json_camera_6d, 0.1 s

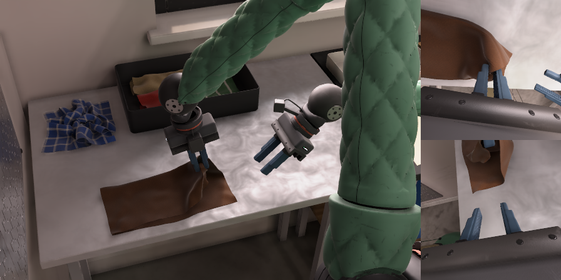R 126 56 1276, -67 67 31, -28 -62 73, 36. L -23 56 1249, 20 73 65, 94 -34 9, 11. Camera 943, 0 -75 -66
{"right": {"position": [0.126, 0.056, 1.276], "rotation": [-0.683, -0.402, -0.610, -0.284, -0.623, 0.729], "gripper": 0.036}, "left": {"position": [-0.023, 0.056, 1.249], "rotation": [-0.286, -0.588, 0.756, 0.937, -0.338, 0.092], "gripper": 0.011}}

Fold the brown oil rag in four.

{"right": {"position": [0.117, 0.069, 1.270], "rotation": [-0.645, -0.429, -0.633, -0.292, -0.626, 0.723], "gripper": 0.036}, "left": {"position": [-0.024, 0.055, 1.247], "rotation": [-0.285, -0.586, 0.758, 0.934, -0.347, 0.083], "gripper": 0.008}}
